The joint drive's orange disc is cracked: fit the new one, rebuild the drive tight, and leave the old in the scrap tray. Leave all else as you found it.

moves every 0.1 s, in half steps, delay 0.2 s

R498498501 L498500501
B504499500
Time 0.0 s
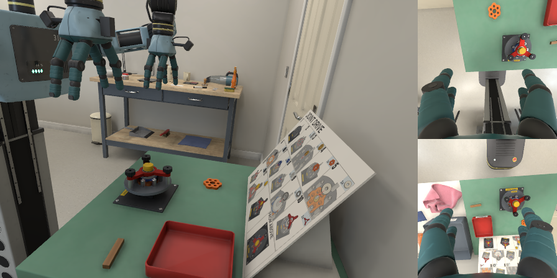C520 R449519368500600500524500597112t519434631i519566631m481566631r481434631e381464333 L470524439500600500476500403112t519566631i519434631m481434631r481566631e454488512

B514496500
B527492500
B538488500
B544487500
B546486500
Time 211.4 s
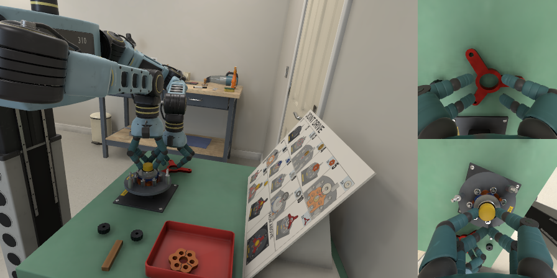C520 R467575405501600499402501481022t519480631i519519631m481507628r481493628e443508334 L481596442500600500598500482038t519528612i519473612m481473611r481527612e467531516

Rt500497500i500503500m500503500r500497500 L498516501
Rt500495500i500505500m500505500r500495500 L498510501
R498498499t500492500i500507500m500514502r500486502
R498492499t500496501i500505500m500515503r500486503 Lt500499499i500503497m500504497r500497497
R498484499t500499501i500502500m500513503r500487503 Lt500500499i500509497m500510498r500500499
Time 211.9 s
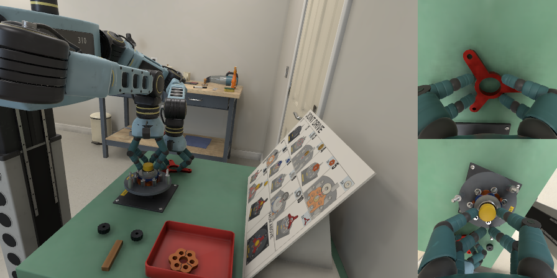C520 R468576405501600499402501481031t519476631i519523631m481510628r481490628e443508335 L480599442499600501598501482039t519528612i519473612m481473611r481527612e467533516

R496476499t500503501i500499500m500506502r500494502 L498500499
R495462495t500503500i500498500m500503501r500497501 Lt500500501i500509499m500504500
R492452485 Lt500498499i500501498m500501498r500497498
R482454452r500499500 Lt500496498i500503497m500503497r500494497
R469466417 Lt500495497i500503496m500504496r500493496
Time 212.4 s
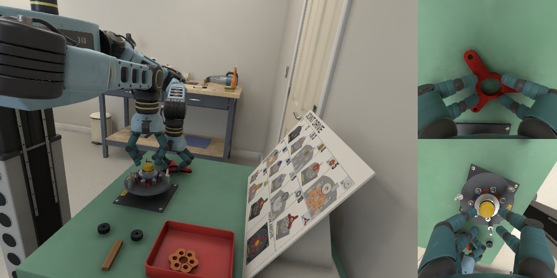C520 R467571405501600499402501481034t519475631i519525631m481524631r481476631e443506334 L480599442500600500598501482032t519528612i519479610m481479610r481526611e467533516

R457498385 Lt500498499i500503497m500503497r500496498
R449530368 Lt500498500m500504498r500496499
R446562363499500502500 Li500505498m500505498r500495499
R447582368 L498500499
R453592384 Lr500495498
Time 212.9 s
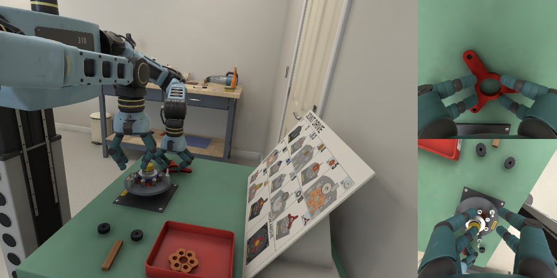C520 R461569387502600499402502481033t519476631i519525631m481524631r481476631e432504320 L480599442500600500598500482031t519525610i519478609m481478609r481525609e467533516

R460592402499500502500e409524453 Lt500497499i500505497m500505497
R471580430e439514471
R481564456e465510484
R489540478e485508494
hold
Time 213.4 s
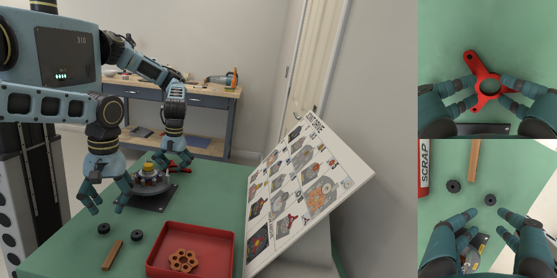C520 R453586367501600500402501481033t519476631i519525631m481524631r481476631e411509307 L480599442500600501598500482031t519525611i519478609m481478609r481525610e467533516

hold
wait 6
R499498502
hold
hold
hold
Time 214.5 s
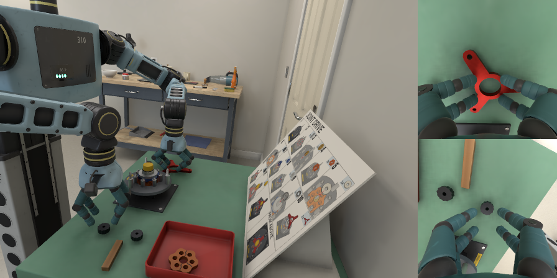C520 R452590365501600499402500481033t519476631i519525631m481524631r481476631e410510307 L480599442500600501598500482031t519525610i519478609m481478609r481525610e467533516

R499510502502500501500 L499498502t500496499i500507497m500507496r500493497
R499518502 L499496502
R498526501 L499492502t500496498i500507496
R498526501 L498486499
R498518501500500500500 L496470499
R498510501t500505500i500494500m500495500r500506500 L495454495
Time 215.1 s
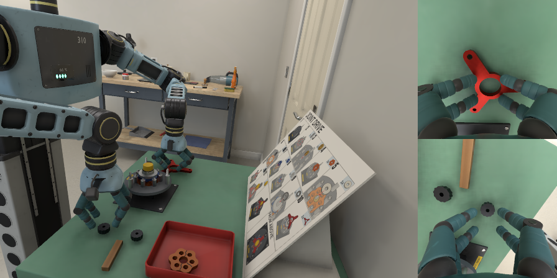C520 R453593365500600500402500481033t519476631i519525631m481524631r481476631e410511307 L481599442500600501598501482031t519525611i519478609m481478609r481525610e467533516

Ri500489500r500510500 L492428483
Rt500505500i500495500m500495500r500510500 L490408468
R498500499t500506500i500494500m500495500r500505500 L482394445e536474450
Rt500501500i500500499m500495500r500503500 L475392425e544474429
Rt500502499i500498499m500498500r500501500 L468402404500502500500
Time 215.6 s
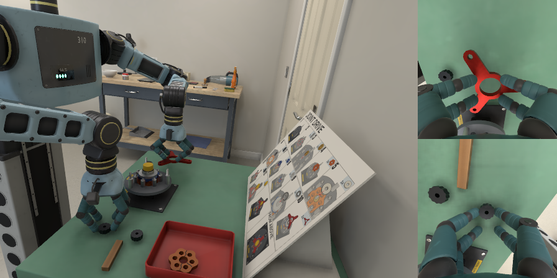C520 R452595365500600500402500481023t519480632i519519632m481519631r481484631e411512307 L480587439500600500598500482031t519526611i519478609m481478609r481525610e469530515

Rt500504498i500492497m500496498r500505498 L464416389
Rt500508497i500487496m500492497r500510496 L459436377
Rt500510497i500484495m500489496r500512495 L458456373e525480362
L458486379e515476374
L465512393e506482394
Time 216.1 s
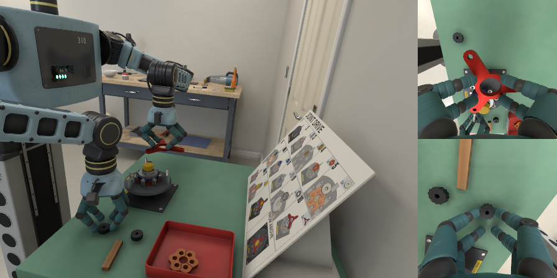C520 R452595365500600500402500481021t519481631i519518631m481512629r481491629e410512307 L473570419500600501598500482031t519526611i519478609m481478609r481525610e477526497

Rr500503499 L473530424
L483536456
L493528481
hold
Li500506497m500506497r500492496
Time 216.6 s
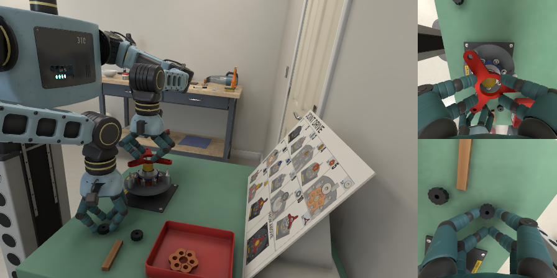C520 R452595365500600500402500481020t519482631i519518631m481508628r481495627e410512307 L468573401499600501598501481031t519526611i519478609m481478609r481525610e478524477

hold
hold
hold
hold
hold
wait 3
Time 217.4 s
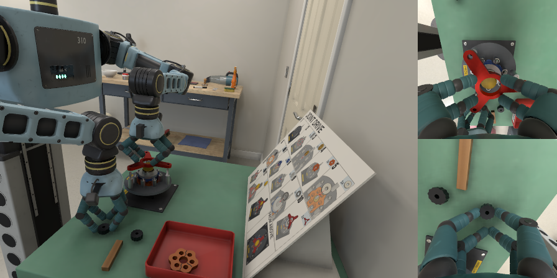C520 R452595365500600500402500481020t519482631i519518631m481508628r481495627e410512307 L468574401500600500598500482031t519526610i519478609m481478609r481525610e478525476

L499500504
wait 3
L497504503501502498500
L495508505501502496500
L495510505
L495510505501502498500
L497510503
L499510502
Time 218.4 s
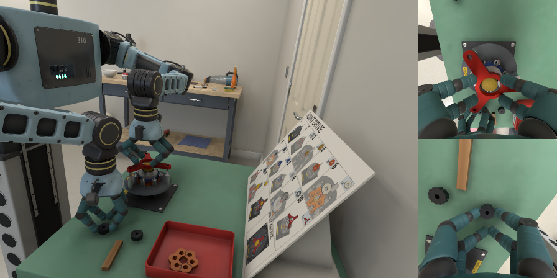C520 R452595365500600500402500481020t519482631i519518631m481508628r481495627e410512307 L467576401501600501598499481031t519526610i519478609m481478609r481525610e478525476

L499510502
L499514504
L499512504
L499512504
L499512504
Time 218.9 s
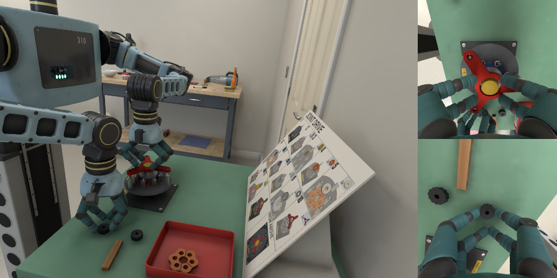C520 R452595365500600500402500481020t519482631i519518631m481508628r481495627e410512307 L467578401501600501598499480031t519526610i519478609m481478609r481525610e477526476

L499512504
L499510504
L499508504
hold
hold
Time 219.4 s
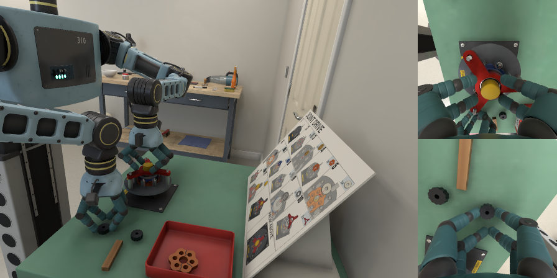C520 R452595365500600500402500481020t519482631i519518631m481508628r481495627e410512307 L467580401501600501598499480031t519526610i519478609m481478609r481525610e477527477

Li500506498m500506498r500491495
L499500504
hold
hold
L499502504t500498499i500503498m500503498r500496498
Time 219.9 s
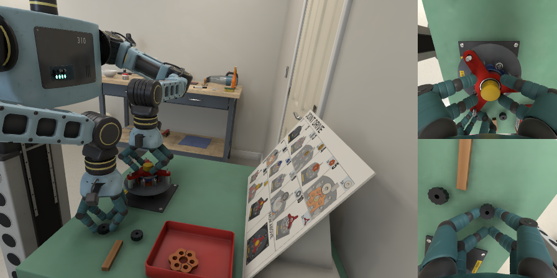C520 R452595365500600500402500481020t519482631i519518631m481508628r481495627e410512307 L467581401501600501598499480031t519525610i519478610m481478609r481525610e477527477

Lt500501500i500500499m500500499r500500501
Lt500501501i500498500m500498500r500501501
Lt500503503i500496501m500496501r500503503
R499496502 L497498503r500502502
R499494502 L498494501r500502502
R499490502 L498486501
